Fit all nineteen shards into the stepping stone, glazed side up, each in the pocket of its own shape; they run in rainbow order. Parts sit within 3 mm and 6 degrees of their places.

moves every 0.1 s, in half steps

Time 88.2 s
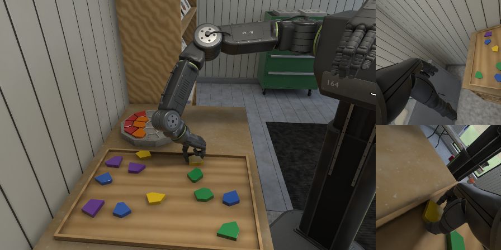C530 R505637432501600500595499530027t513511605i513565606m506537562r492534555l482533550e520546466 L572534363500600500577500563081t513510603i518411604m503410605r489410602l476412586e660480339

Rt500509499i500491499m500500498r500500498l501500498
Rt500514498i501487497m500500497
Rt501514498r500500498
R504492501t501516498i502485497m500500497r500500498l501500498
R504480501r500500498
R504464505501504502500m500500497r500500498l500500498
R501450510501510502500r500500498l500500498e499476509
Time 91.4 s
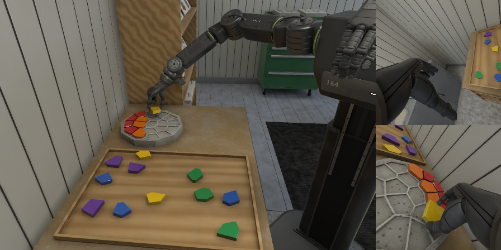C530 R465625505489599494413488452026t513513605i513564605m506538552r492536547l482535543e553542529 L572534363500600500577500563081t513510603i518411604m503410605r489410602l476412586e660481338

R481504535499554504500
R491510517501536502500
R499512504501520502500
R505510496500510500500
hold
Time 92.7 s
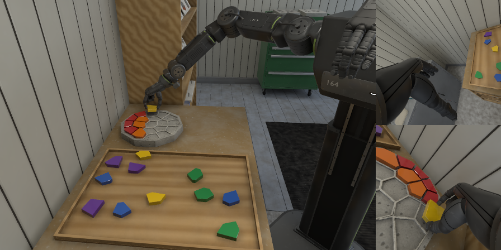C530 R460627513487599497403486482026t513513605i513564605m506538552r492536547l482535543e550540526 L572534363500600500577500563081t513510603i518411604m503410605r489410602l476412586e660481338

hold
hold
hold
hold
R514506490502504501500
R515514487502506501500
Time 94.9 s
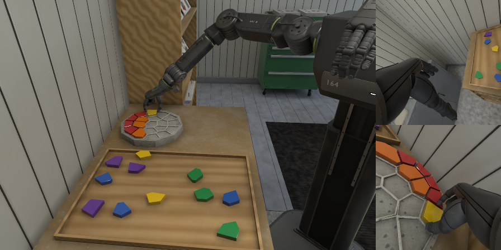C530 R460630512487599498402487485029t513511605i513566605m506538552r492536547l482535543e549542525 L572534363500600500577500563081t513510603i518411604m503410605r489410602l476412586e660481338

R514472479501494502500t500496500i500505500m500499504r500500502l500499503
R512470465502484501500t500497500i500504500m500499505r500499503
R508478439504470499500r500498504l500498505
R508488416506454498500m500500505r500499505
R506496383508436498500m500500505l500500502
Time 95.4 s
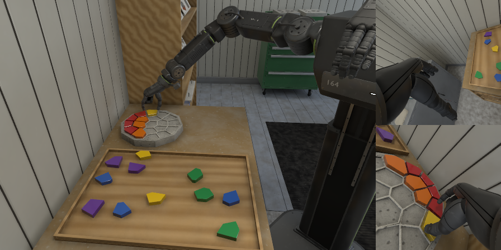C530 R460626506487599499405487471034t513507605i513571605m506537558r492534551l482533547e549540526 L572534363500600500577500563081t513510603i518411604m503410605r489410602l476412586e660481338

R505496358510420499500l501500501
R502494343513410500500t500501500m500500503r500500502l501500502
R500494337515404502500
R500494335514402504500
R502496336514402506500r500500501
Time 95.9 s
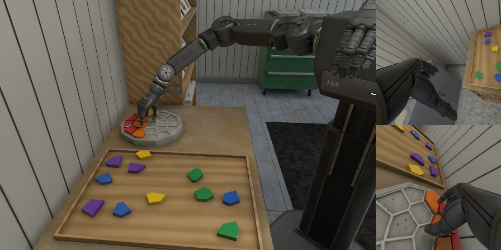C530 R459626475488599501440493420034t513508605i513571605m506537562r492534555l482533550e542549518 L572534363500600500577500563081t513510603i518411604m503410605r489410602l476412586e660481339

R504500342513404509500
R506502350511408509500
R506510369509420508500
R507520393506434506500e449550382
R507524427504456505500
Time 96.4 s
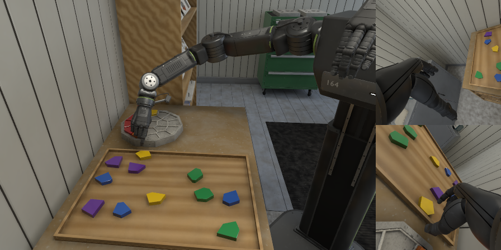C530 R459627448483598499494498400034t513508605i513571605m506537562r492534555l482533550e531559500 L572534363500600500577500563081t513510603i518411604m503410605r489410602l476412586e660481339

R507520456502472506500
R506512479
hold
hold
hold
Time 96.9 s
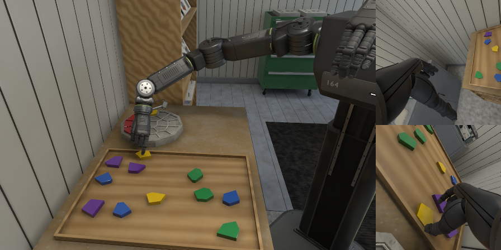C530 R459630440480598497511499401034t513508605i513571605m506537562r492534555l482533550e528561494 L572534363500600500577500563081t513510603i518411604m503410605r489410602l476412586e660481339

hold
hold
hold
R507498502
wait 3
R506512500502500499500t500501500i500498500
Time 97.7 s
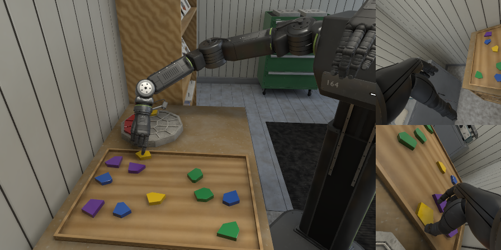C530 R459631440480598497510499401034t513508605i513571605m506537562r492534555l482533550e528562494 L572534363500600500577500563081t513510603i518411604m503410605r489410602l476412586e660481339

R508526500502502499500t500502500i500497500
R508534500t500507500i500493500m500500498r500500499l500500499
R508532498t500499500i500499500m499500500r499500500l500500501
R508522498t500505500i500495500l500500499
R508512500t500499500i500502500m500500501l500500501
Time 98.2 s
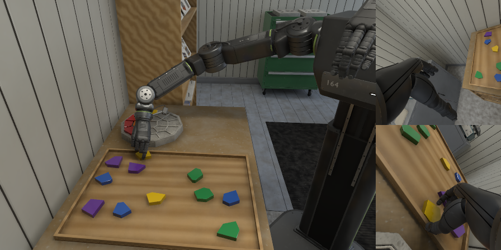C530 R459636440481598498510500400028t512511605i513566605m505537562r491534555l482533550e528565491 L572534363500600500577500563081t513510603i518411604m503410605r489410602l476412586e660481339

hold
Rt501499500
hold
Rt502499500
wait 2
R508494500t503499500
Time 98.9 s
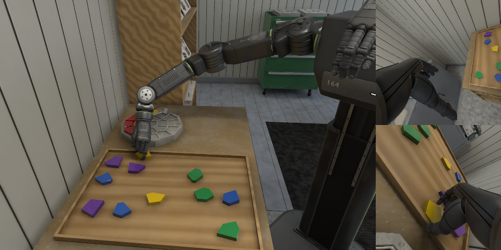C530 R459637440481598498509500400029t511511604i513568605m505537562r491534555l482533550e528565491 L572534363500600500577500563081t513510603i518411604m503410605r489410602l476412586e660481339

R508486500
R508486498
R506488494
R507498496t499500500
R508506498t499501500
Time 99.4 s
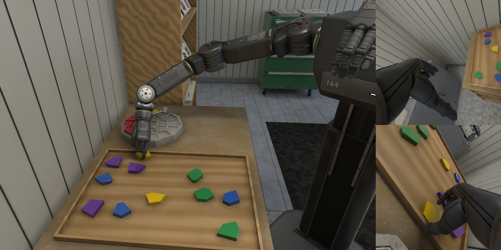C530 R459635439481598498510500400030t514510604i513568605m505537562r491534555l482533550e528564492 L572534363500600500577500563081t513510603i518411604m503410605r489410602l476412586e660481339

R508510500
R508508500
hold
hold
hold
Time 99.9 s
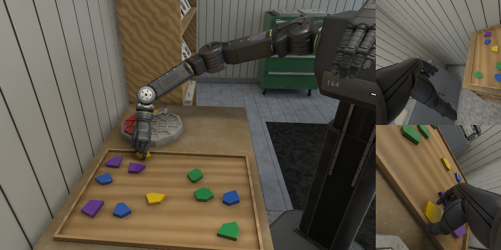C530 R459637439481598498510500400029t512510604i513568605m505537562r491534555l482533550e528565491 L572534363500600500577500563081t513510603i518411604m503410605r489410602l476412586e660481339

R506498500
Rt501500501
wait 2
Rt501498500i500501500
R508502500t502494500i500505500
R508504500t502493500
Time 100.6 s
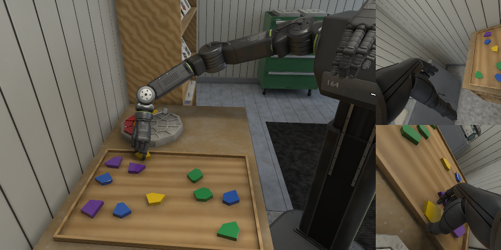C530 R459637439481598498510500400033t512508605i513571605m505537562r491534555l482533550e528565491 L572534363500600500577500563081t513510603i518411604m503410605r489410602l476412586e660481339

R508504500t502493500
Rt501496500
Rt499500500
R508494500t499502500
R508486500
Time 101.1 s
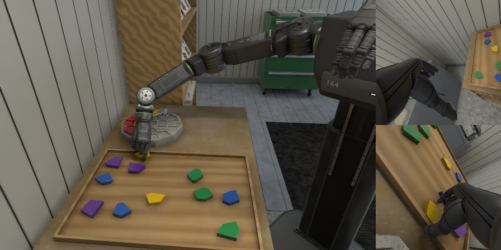C530 R459637439481598498510500400038t513505605i513573605m505537562r491534555l482533550e528565491 L572534363500600500577500563081t513510603i518411604m503410605r489410602l476412586e660481339

R508478500
R506470500
R506466500
R506468500
R506474500
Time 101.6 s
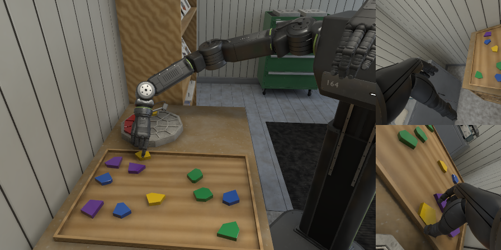C530 R459632439481598498510500400037t513505605i513573605m505537562r491534555l482533550e528563493 L572534363500600500577500563081t513510603i518411604m503410605r489410602l476412586e660481339

hold
hold
hold
hold
R506488500t500502500i500496500
R506482500t500503500
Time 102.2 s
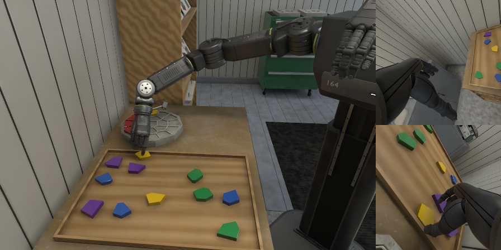C530 R459630439481598498510500400035t513506605i513571605m505537562r491534555l482533550e528562494 L572534363500600500577500563081t513510603i518411604m503410605r489410602l476412586e660481339

R507484502500496500500t500503500i500496500
R507494502500492500500t500503500
R507504502500492500500t500503500i500496500l500500499
R507510502500492500500t499500500i500499500
R507508502t500502500i500497500
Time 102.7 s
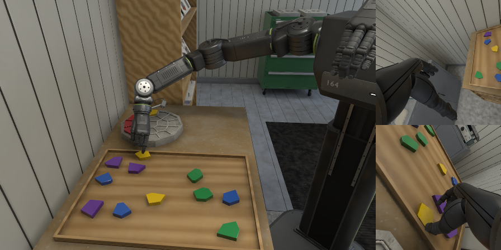C530 R459630440482598497514500401030t513509605i513567605m505537562r491534555l482533550e528562493 L572534363500600500577500563081t513510603i518411604m503410605r489410602l476412586e660481339

Rt500501500i500502500
Rl501500500
hold
R508498500
hold
R508506498
R506522498
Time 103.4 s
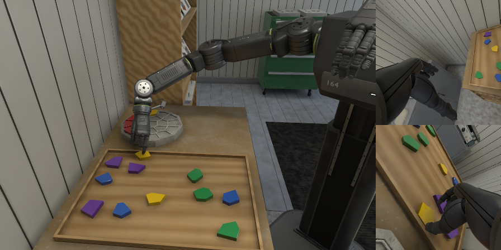C530 R459631440481598497515500401030t513510605i513568605m505537562r491534555l482533550e528563492 L572534363500600500577500563081t513510603i518411604m503410605r489410602l476412586e660481339

R505532496501500502500
R506534498
R508526498
R508516500
hold
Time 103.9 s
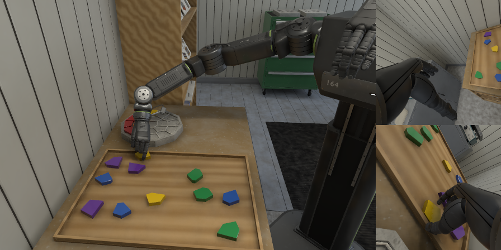C530 R459636439481598497515500401030t513510605i513568605m505537562r491534555l482533550e528566489 L572534363500600500577500563081t513510603i518411604m503410605r489410602l476412586e660481339

hold
R508504500
hold
hold
hold
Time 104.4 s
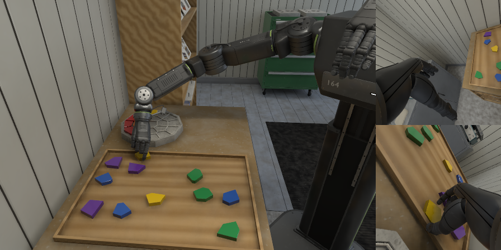C530 R459637439481598497515500401030t511511604i513568605m505537562r491534555l482533550e528566489 L572534363500600500577500563081t513510603i518411604m503410605r489410602l476412586e660481339

Rt503499500
R508498500
R508490500
R508486498500500500500
R507486496t503500500
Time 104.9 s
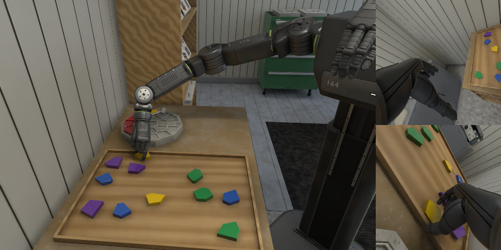C530 R459636439481598497515500401030t513510604i513568605m505537562r491534555l482533550e528566490 L572534363500600500577500563081t513510603i518411604m503410605r489410602l476412586e660481339

R509494495t501500500
R510502497t499500500
R510508499
R508508500
R508506500
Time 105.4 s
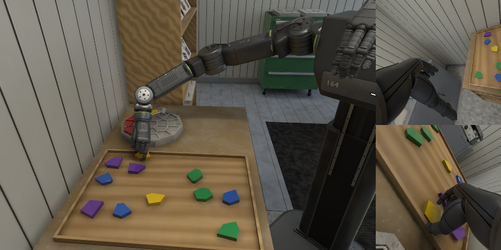C530 R459636439481598497515500401030t513510604i513568605m505537562r491534555l482533550e528566489 L572533363500600500577500563081t513510603i518411604m503410605r489410602l476412586e660481339

Rt500501500
hold
hold
R506498500t501501501
hold
hold
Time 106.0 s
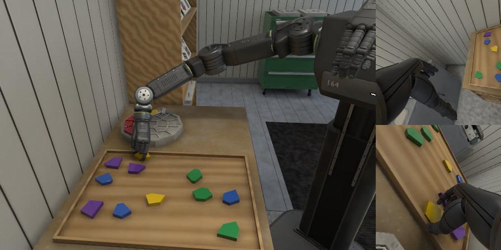C530 R459636439481598498515500401029t512511605i513568605m505537562r491534555l482533550e528566489 L572534363500600500577500563081t513510603i518411604m503410605r489410602l476412586e660481339

hold
R508498500t502500500
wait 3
Rt502500500
R508496500
hold
hold
R509498501
R509500501t502494500i500504500
R509504501t501493500
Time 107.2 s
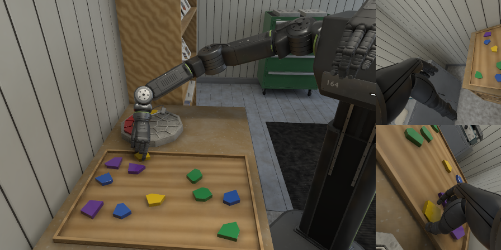C530 R459636439481598497515500401030t513510605i513569605m505537562r491534555l482533550e528566489 L572534363500600500577500563081t513510603i518411604m503410605r489410602l476412586e660481339

R509506501t501493500i500504500
Rt500495500
Rt499500500
R509494501
R509490501t499502500
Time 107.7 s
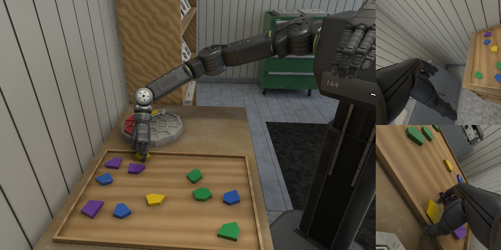C530 R459637439481598497515500401039t513504605i513573605m505537562r491534555l482533550e528567489 L572534363500600500577500563081t513510603i518411604m503410605r489410602l476412586e660481339

R509482501t499502500
R508474500
R508466500
R508466500
R506472500
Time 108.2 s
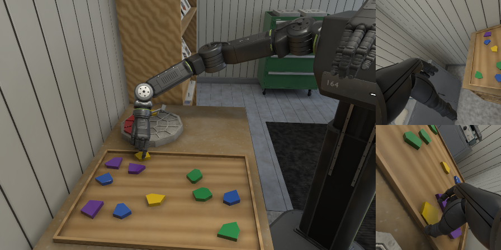C530 R459633439481598497515500401037t512505605i513573605m505537562r491534555l482533550e528564491 L572534363500600500577500563081t513510603i518411604m503410605r489410602l476412586e660481339

R506480500
hold
hold
R508496500
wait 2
Ri500499500
Rt500502500i500498500
